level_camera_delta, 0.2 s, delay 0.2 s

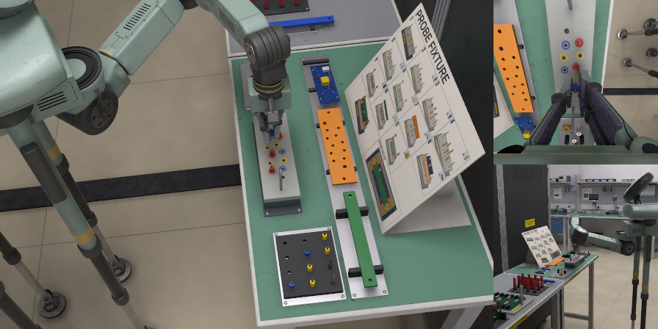R -6 999 819, 0 100 -1, -100 0 -8, 9. Camera 1918, -5 81 59, 100 6 0

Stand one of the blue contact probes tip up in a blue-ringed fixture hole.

R492534530501499500491
